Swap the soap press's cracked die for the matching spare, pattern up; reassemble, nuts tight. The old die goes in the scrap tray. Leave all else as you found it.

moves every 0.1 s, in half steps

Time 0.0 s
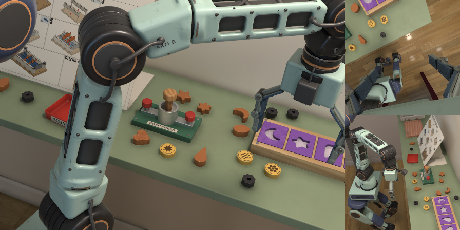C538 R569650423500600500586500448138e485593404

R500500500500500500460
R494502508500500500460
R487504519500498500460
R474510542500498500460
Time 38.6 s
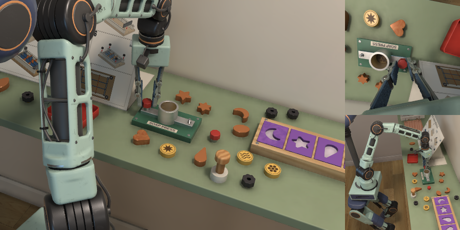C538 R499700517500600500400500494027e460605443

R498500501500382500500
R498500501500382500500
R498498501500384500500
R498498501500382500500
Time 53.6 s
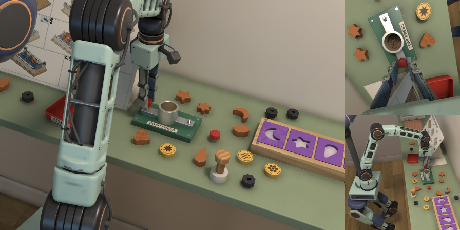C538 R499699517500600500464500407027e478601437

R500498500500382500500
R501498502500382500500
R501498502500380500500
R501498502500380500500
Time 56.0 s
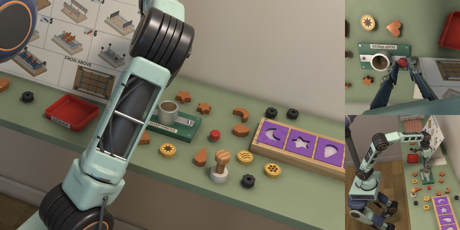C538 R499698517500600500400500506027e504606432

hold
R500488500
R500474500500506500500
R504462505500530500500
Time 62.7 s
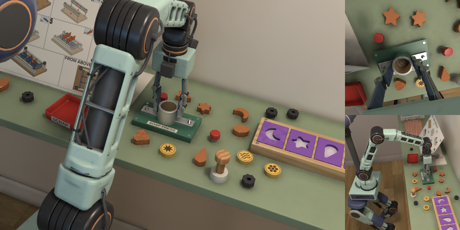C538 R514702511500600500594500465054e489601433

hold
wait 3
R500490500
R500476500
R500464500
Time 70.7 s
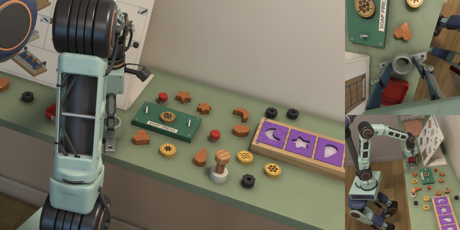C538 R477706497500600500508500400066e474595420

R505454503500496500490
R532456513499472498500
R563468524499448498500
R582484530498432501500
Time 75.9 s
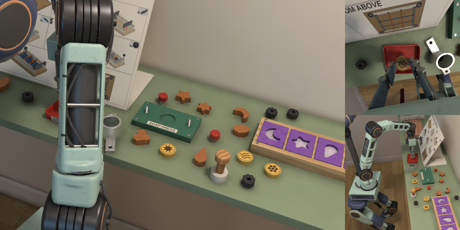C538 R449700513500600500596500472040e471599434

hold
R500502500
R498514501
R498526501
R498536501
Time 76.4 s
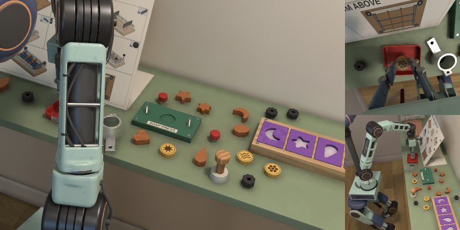C538 R449703513500600499596500472040e471600435

R497538499
R500526500
R500512500
hold
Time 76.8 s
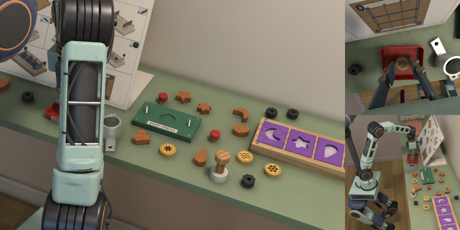C538 R449709513500600499596500472040e471601437

hold
R500500500500500500510
R500500500500500500506
hold
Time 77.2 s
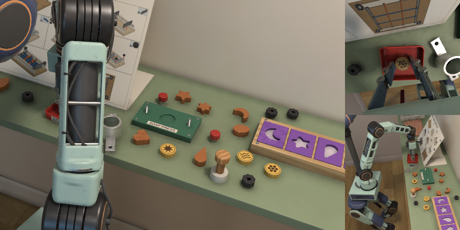C538 R449709513500600499596500472046e471601437

hold
R500496500
R500474500
R502446499
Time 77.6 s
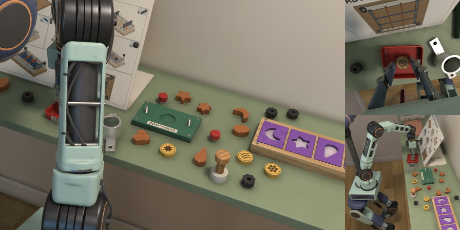C538 R449705513500600500596500472047e471601436

R509420497
R523408494500502500512
R554426484500506500500
R582454473500510500500
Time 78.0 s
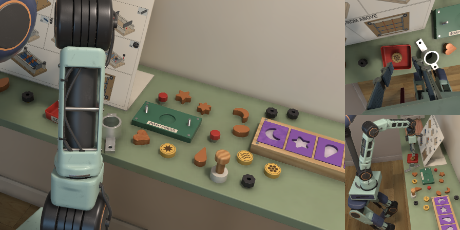C538 R457689510500600500595500470058e472597428

R601478467498510501500
R604494465497510499500
R607502467499510498500
R604500465499510498500
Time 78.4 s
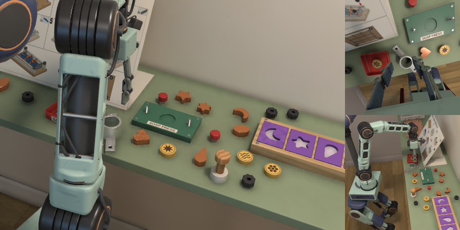C538 R477687504500600500593500463059e474594419

R604500465499512498500
R603502468500512500500
R605500467500510500500
R604500465497510499500
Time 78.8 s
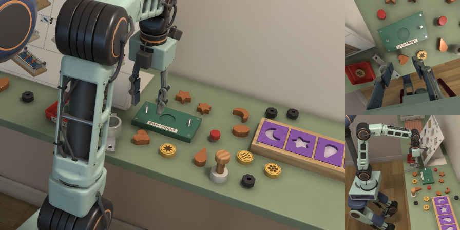C538 R503687495499600500589501455059e477594415

R606500465497512499500
R607500467499512498500
R606500465499510498500
R603500466499510498500
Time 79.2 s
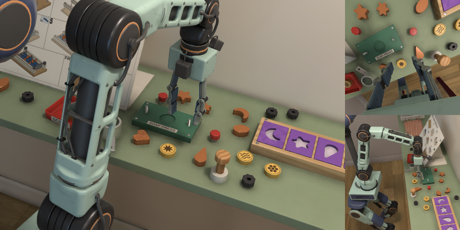C538 R526687488499600499585500448059e481594415

R604500465499510498500
R604500465499510498500
R604500465499512498500
R603500468499512498500
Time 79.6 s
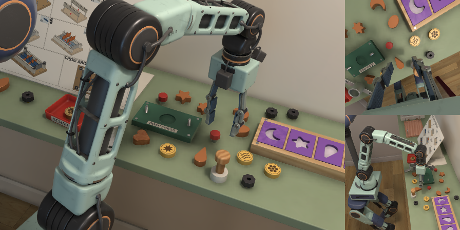C538 R549687480499600499580500440059e489596419

R603500468500510500500
R604502465500510500500
R604506465501510497500
R597516468501510497500
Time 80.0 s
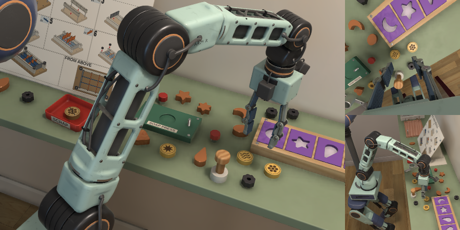C538 R569687474499600500576501435059e500601423

R578544474499508498500
R557570481499506498500
R527566493
R508546497
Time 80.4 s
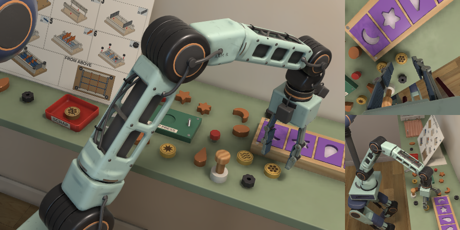C538 R582699469499600499573500432059e509606427

R498522501
hold
R498500501
hold
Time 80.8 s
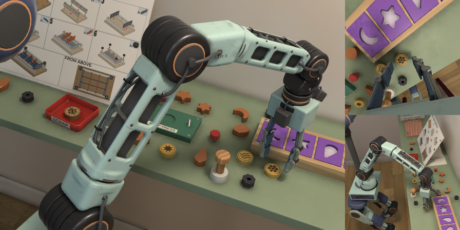C538 R582702470500600499573500432059e509606427

R500502500
R499512503
R499524503
R499534503
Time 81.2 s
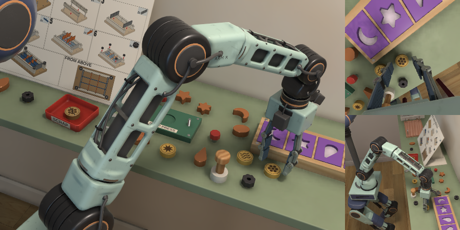C538 R582706470500600499573500432059e510607428

R498536501
R500524500
R501510502
R500502500
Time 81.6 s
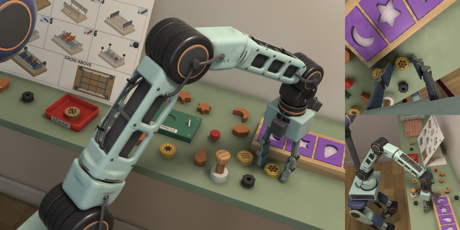C538 R582710470500600499573500432059e511608429

hold
R500500500500500500460
R500500500500500500460
R500500500500500500460
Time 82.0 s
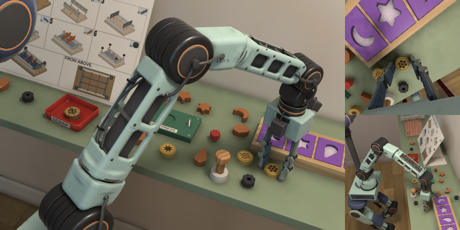C538 R582710470500600500573500432042e511608429

R500500500500500500460
R500500500500500500490
R500500500500500500490
R500500500500500500490
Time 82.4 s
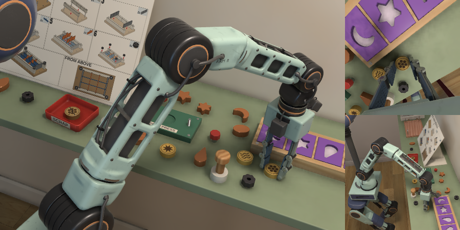C538 R582710470500600500573500432040e511608429

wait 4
R500492500
R500480500
R493456504
R483436512500498500500
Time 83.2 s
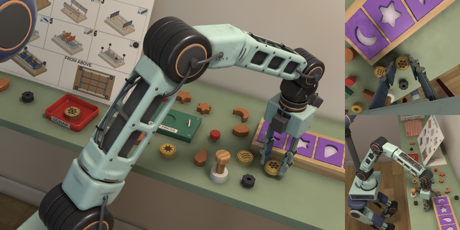C538 R581705470500600500573500432040e510607428

R456438527500492500500
R432458542501488502500
R416478551499486503500
R411492555498486501500
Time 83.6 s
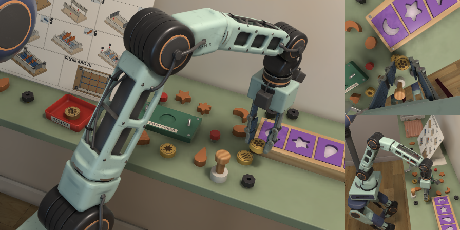C538 R568695478500600500578500438040e501602427

R411500557500484500500
R411500555501484502500
R411500555501486502500
R411500555501486502500
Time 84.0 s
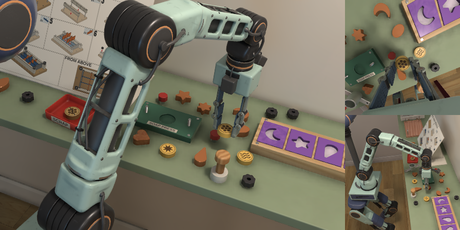C538 R551695489500600499584500446040e494600427

R411500555500484500500
R413500554500486500500
R409500557501486502500
R413502554501486502500
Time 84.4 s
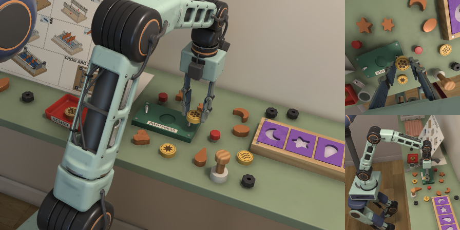C538 R531695501500600499590499455040e489600429

R421518547501486502500
R434534541503488501500
R460538526
R484534509500498500500
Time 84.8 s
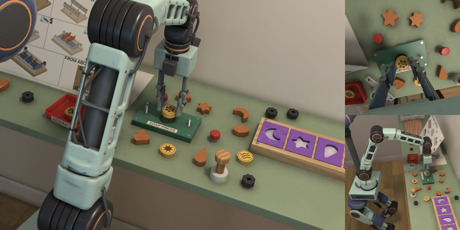C538 R515701511500600500593500464040e486601434

R496520501
R500506500
hold
hold
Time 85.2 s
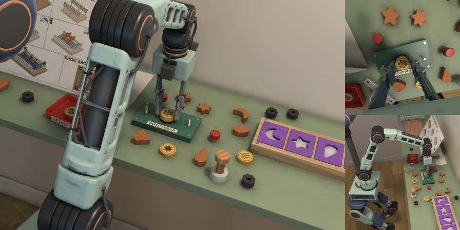C538 R514704511500600499593500465040e487602435

hold
R500502500
R498506501
R498510501
R500510500
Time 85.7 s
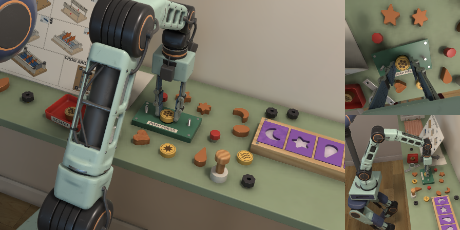C538 R514705511500600499593500464040e487602435

R500510500
R500508500
hold
hold
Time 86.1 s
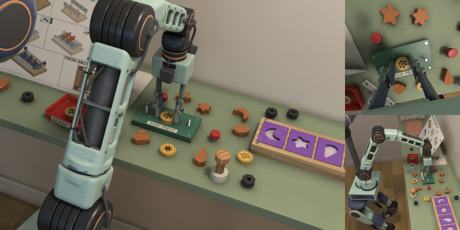C538 R514706511500600499593500464040e487602436

R500502500500500500511
hold
hold
hold
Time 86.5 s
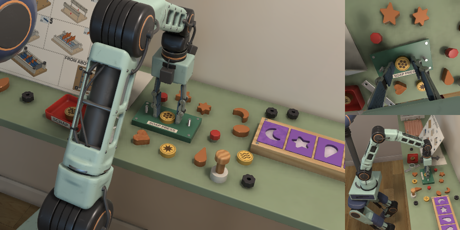C538 R514707511500600499593500464051e487602436

R500492500
R500480500
R493460498500506500500
R476438491500520500500
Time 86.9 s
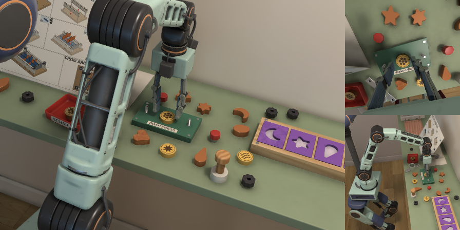C538 R513700511500600499592500461051e486601434

R451440480500542500519
R425466470500566500500
R408488465500580500500
R404496464500582500500
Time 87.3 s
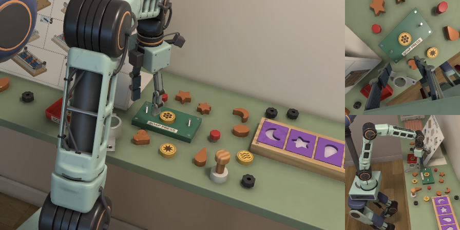C538 R498694505500600500567500426070e478596424

R406500464500582500500
R408502465498582501500
R425508470499566503500
R454518482501540502500
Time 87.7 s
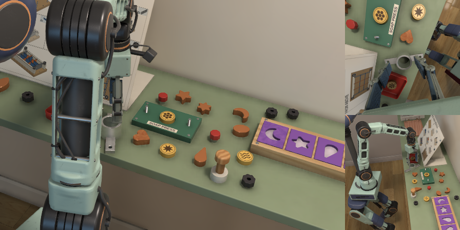C538 R478695497500600500514500401070e472594416

R479518492501520502500
hold
R500502500498502501500
hold
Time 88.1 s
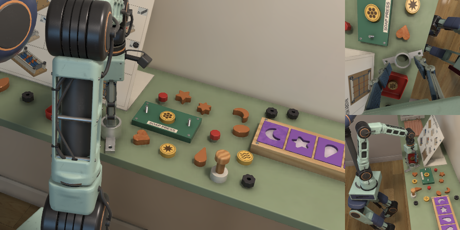C538 R477696497500600500508500400070e472594416

hold
R500516500
R500534500
R500544500
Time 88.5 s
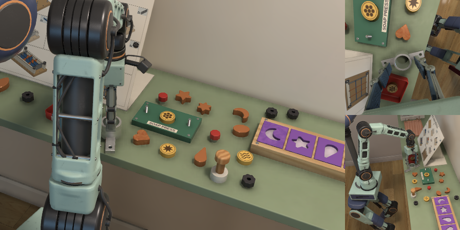C538 R477701497500600499508499400070e472594418

R500544500
R500530500
R500512500
hold
